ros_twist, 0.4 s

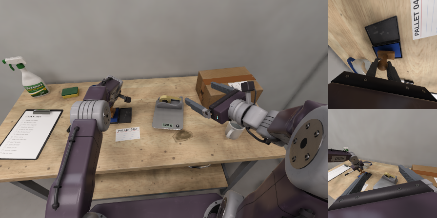R 447 -180 356, 84 43 -33, 49 -86 12, 110. L 669 236 78, 34 32 -88, -86 49 -16, 29. Camera 21 -7 773, 66 -6 -75, -9 -100 0

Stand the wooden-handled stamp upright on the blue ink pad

right_twist: {linear: {x: 0.000, y: 0.000, z: 0.000}, angular: {x: 0.00, y: 0.00, z: 0.00}}
right_gripper: {position: 0.110}
left_twist: {linear: {x: 0.001, y: -0.002, z: -0.005}, angular: {x: 0.00, y: 0.00, z: 0.00}}
left_gripper: {position: 0.020}
